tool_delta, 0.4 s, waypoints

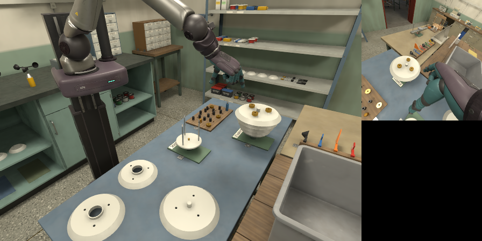R 166 275 721, 5 95 30, 94 5 -32, 72, tips 15 -12 123, 15 105 124, 7 44 75, -10 40 66, -21 39 59. Base. Camera 577, -1 51 86, 100 3 0

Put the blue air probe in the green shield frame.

R669515591496508490499t500500500i500500501m500500500r500500500l500500501 B500500500
